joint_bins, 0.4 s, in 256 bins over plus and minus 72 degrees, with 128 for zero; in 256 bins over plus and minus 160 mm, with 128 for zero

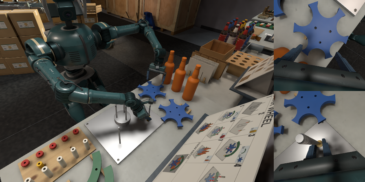R joints 81 8 -102 60 -89 40 -4, 612 61 34, 32 46 -83, 82 -57 0, 20. L joints 108 66 -123 99 -78 66 -48, 454 346 78, 4 -17 -99, -97 -25 0, 110. Torso joints 371. Base. Camera 905 -426 724, -48 59 -65, 76 65 3

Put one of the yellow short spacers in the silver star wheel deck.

128 128 128 128 128 128 128 110 128 128 128 128 128 128 128 255 128 128 128 128
